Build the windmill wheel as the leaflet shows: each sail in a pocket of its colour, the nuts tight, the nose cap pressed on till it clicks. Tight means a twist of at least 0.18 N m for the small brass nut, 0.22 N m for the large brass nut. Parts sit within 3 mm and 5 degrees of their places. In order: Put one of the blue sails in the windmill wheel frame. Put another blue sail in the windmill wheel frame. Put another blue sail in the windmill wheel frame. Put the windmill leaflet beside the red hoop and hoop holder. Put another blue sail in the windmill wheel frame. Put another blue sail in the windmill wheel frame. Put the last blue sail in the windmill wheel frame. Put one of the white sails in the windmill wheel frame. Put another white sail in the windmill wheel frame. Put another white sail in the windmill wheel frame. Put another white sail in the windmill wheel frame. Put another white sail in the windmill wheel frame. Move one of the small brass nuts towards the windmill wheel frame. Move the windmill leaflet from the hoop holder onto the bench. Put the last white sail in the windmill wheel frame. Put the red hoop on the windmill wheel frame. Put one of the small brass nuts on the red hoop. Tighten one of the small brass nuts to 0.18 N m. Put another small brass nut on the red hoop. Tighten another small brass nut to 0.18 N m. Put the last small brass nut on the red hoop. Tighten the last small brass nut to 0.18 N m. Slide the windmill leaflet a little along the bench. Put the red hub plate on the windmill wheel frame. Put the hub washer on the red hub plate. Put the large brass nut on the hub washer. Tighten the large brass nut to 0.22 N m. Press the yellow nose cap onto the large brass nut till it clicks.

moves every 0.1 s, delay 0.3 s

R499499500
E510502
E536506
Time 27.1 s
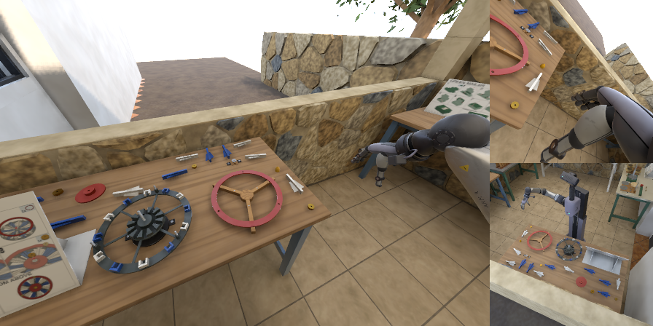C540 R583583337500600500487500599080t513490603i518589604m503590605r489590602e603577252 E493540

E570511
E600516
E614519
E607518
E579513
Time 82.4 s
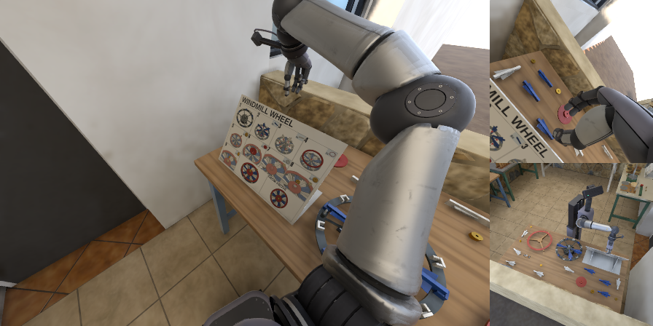C546 R529553374492599490571512569032t513517604i519561605m505562606r491534555e549529297 E474546

hold
hold
hold
hold
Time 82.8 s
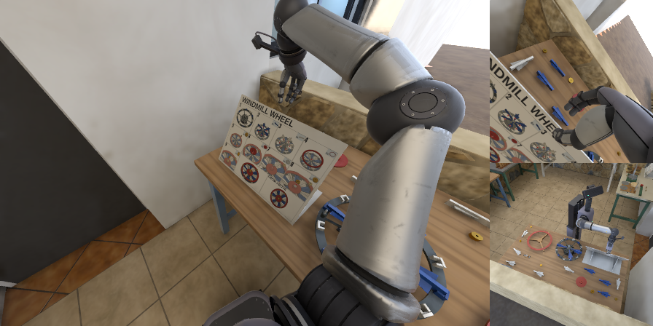C546 R526559372481597483572526565032t513517604i519561605m505562606r491534555e550531298 E474546

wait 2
R499511496t500504501i500496500m500495500
R498523494501500500500i500495500m500494500
R498531493t500505500i500495500e520509498
R497530493i500499500m500498499
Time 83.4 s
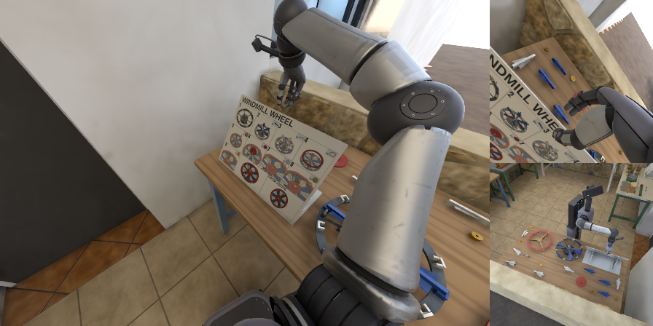C546 R526560372481597482571526565032t513517604i519561605m505562606r491534555e551531298 E474546

R498521495t500508498i500497499m500496498r500500499
Rt500502500i500499500m500498500r500500501
Rt500506498i500496499m500496499r500500499
R499500499t501509498i500495499m500495499r500500497
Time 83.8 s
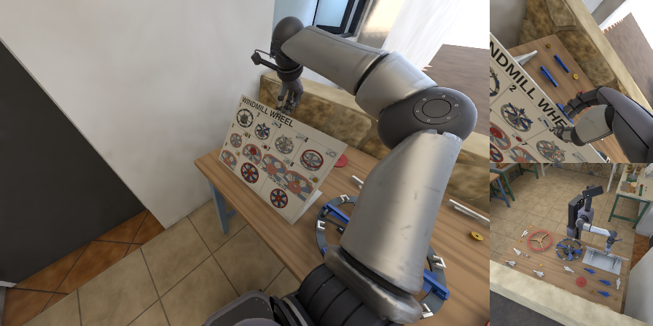C546 R525569370481597483571526565022t513522604i519557605m505556605r491534555e556534298 E474546

Rt500498500i500501500m500502500r500500501
Rt499495502r500500502
Rt499498502i500498501m500497501
Ri500497501m500497501
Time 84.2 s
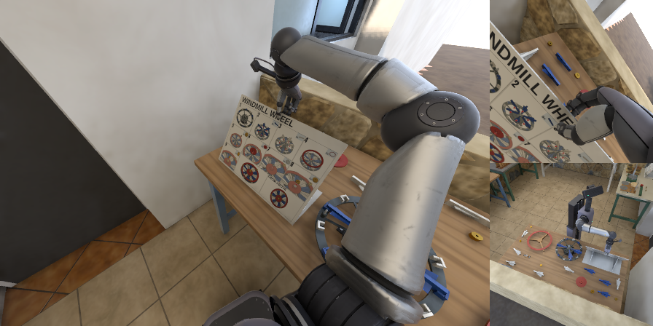C546 R525571370481597483571526565011t513528603i519553604m505552604r491534554e557534298 E474546

Rt500505500i500496500m500496500
Rt500506500i500495500m500495500
Rt500505500i500494500
Rt500505500m501500500
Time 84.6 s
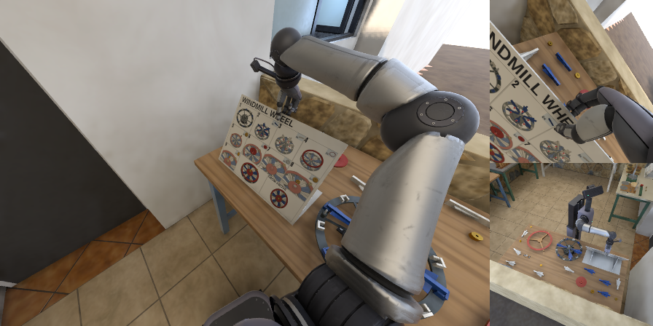C546 R525571370481597483571526565012t513527605i520552606m505551605r491534556e557534298 E474546

Rt500505500i500494500m500502500
Ri500498499m500499499
Rt501513495i498492497m499492497r500500498
Rt503525487i497486493m499485493
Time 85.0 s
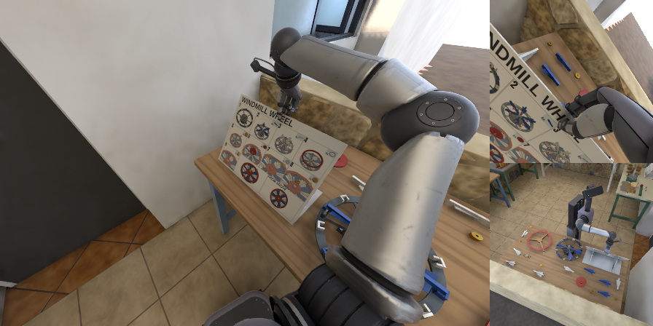C546 R525571370481597483571526565002t513533605i520547606m505548605r491534556e557534298 E474546

Rt505532479i496481490m499483491r500500497
Rt505530480
Rt505531481i495481491m499483491r500500498
Rr500500498
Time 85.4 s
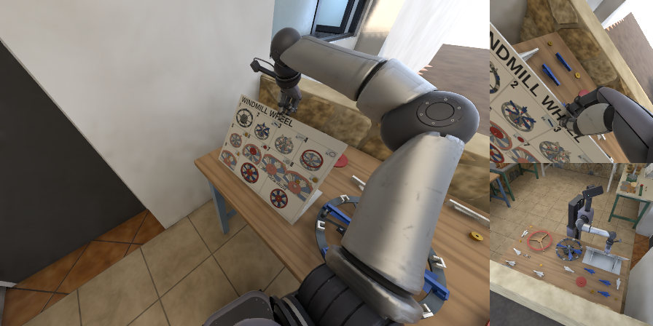C546 R525571370481597483571526565000t513537604i520546606m505546605r491534553e557534298 E474546

Rr500500498
hold
R497497497r500500498
R493494493
R487490488
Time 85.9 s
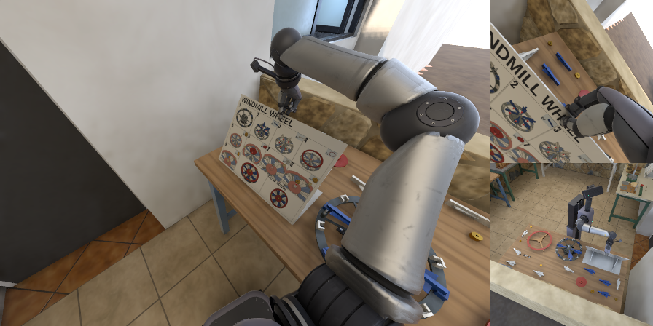C546 R525571370481597483571526565000t513536604i519545606m506545605r491534551e557534298 E474546

R481486483r500501498
R476484478
R472483474
R475478476
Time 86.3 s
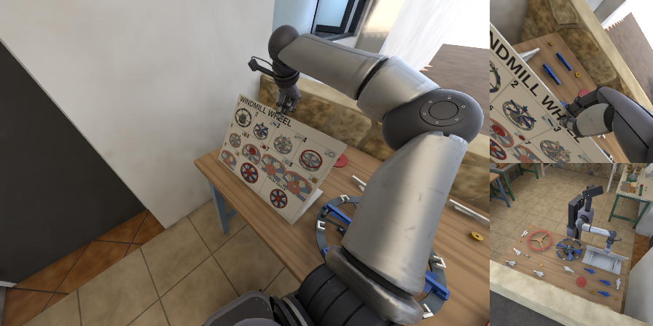C546 R523570368481597483571526565000t513536604i519545606m506545605r491534549e557533297 E474546

R483471484i496482491m498484490r500501499e490491495
R492462492e488492498
R497456497
R500452498
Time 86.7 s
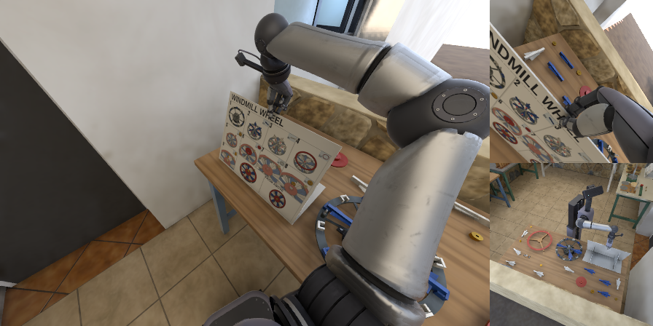C546 R514563360481597483572525565000t513535604i520545606m506544605r491535548e554528294 E474546

R500450498
R500449498
R500450498
R503451496
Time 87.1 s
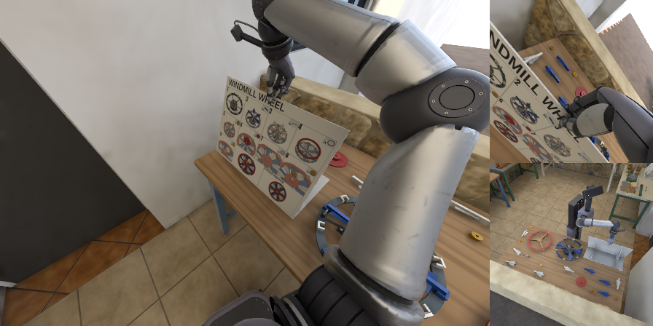C546 R514548359481597483571526565000t513535604i520545606m504544604r491536547e548525293 E474546

R506454492500501500500
R508463491
R505477492
hold
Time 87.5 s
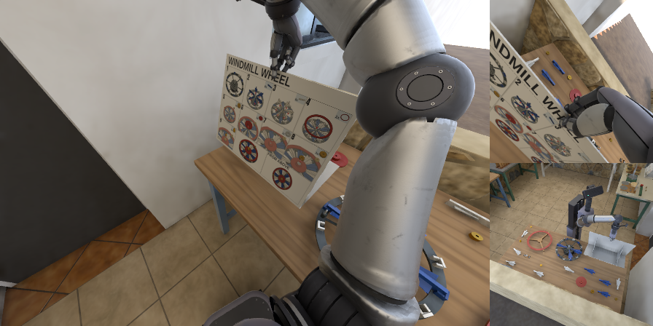C546 R515532359481597483572526565000t513535604i520545606m504544604r491536547e537522293 E474546

R500496498
hold
hold
hold
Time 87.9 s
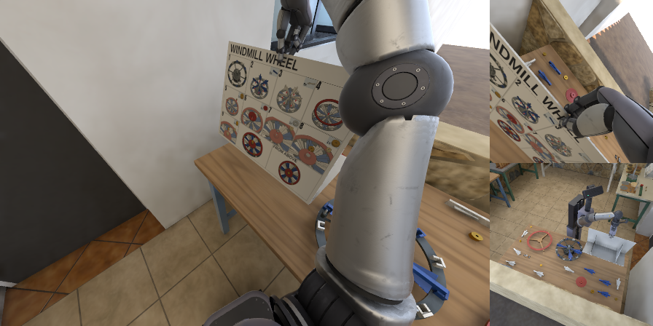C546 R516527357480597483572526564000t513535604i520545606m504544604r491536547e534522293 E474546

hold
hold
R500499498
R500499497
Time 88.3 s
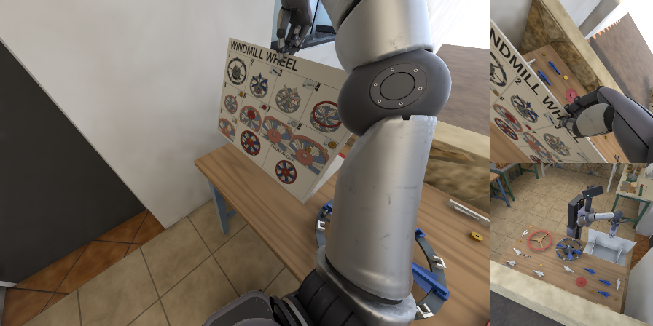C546 R516527357481597483572526564000t513535604i520544606m504544604r491536547e534522293 E474546

hold
hold
hold
hold
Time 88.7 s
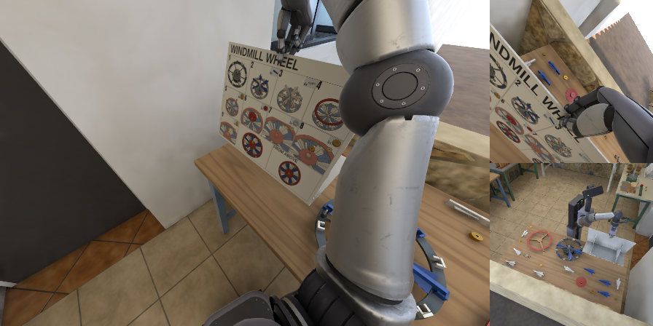C546 R517527357481597483572526564000t513535604i520545606m504544604r491536547e534522292 E474546

B498499497
B491497490
B482494478
B472492466
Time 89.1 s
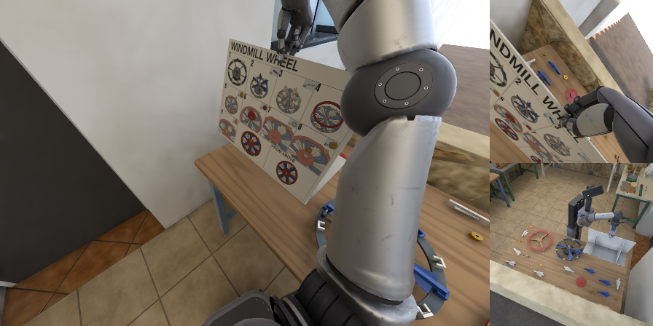C546 R517527357481597483572526564000t513535604i520544606m504544604r491536547e535522292 E474546

B462489454
B454487445
B447485436
B441484429
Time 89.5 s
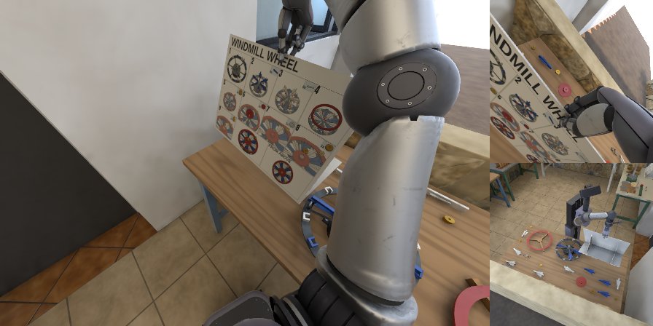C546 R517527357481597483572526564000t513535604i520544606m504544604r491536547e533521293 E474546

B436483423
B433483419
B432483418
B432483418
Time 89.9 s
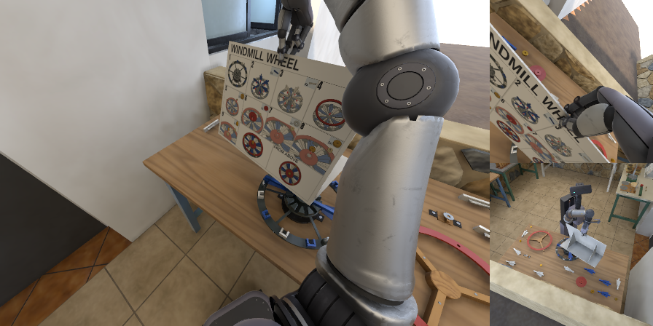C546 R517527357481597483572526564000t513535604i520544606m504544604r491536547e535521292 E474546

Rt504532480r500501500 B434483420
B437484424
B442485430
B448486437
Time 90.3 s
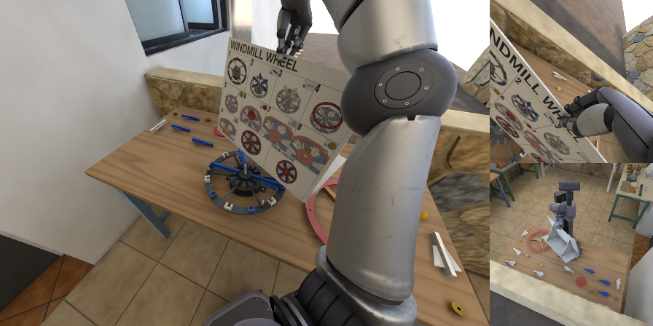C546 R516527357480597483572526564000t513535604i520544606m504544604r491536547e534522292 E474546

B456488446
B464490456
B473492467
B483494479
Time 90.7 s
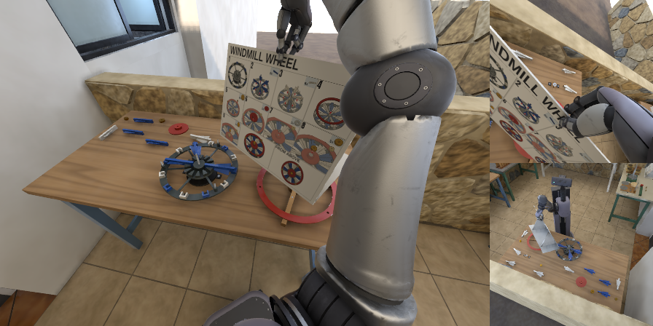C546 R516527357480597483572526564000t513535604i520544606m504544604r491537547e530522295 E474546

hold
hold
hold
hold
